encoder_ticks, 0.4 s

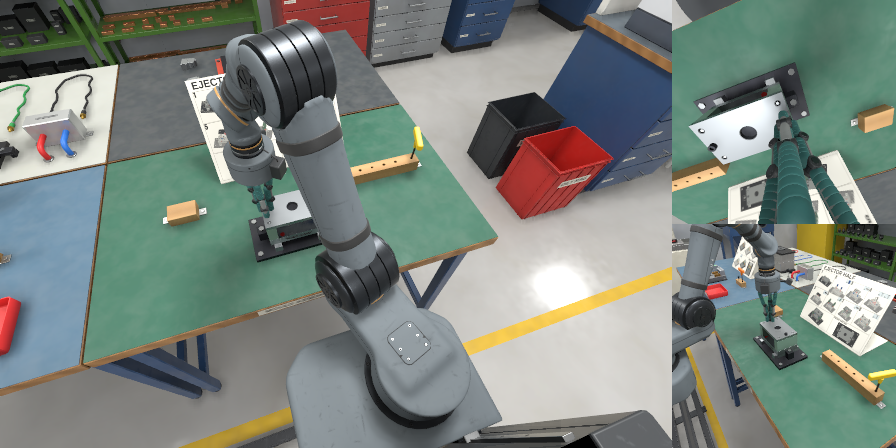R joints -17 -3 21 113 -14 54 163, 520 162 125, 0 1 -100, -39 92 0, 12. Torso joints 775. Base. Camera 8 146 748, 54 -18 -82, -31 -95 0
1853,2013,2291,3328,1891,2657,3902,12,775,0,0,2048

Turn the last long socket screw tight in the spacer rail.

1837,2037,2288,3329,1890,2658,4004,27,775,0,0,2048
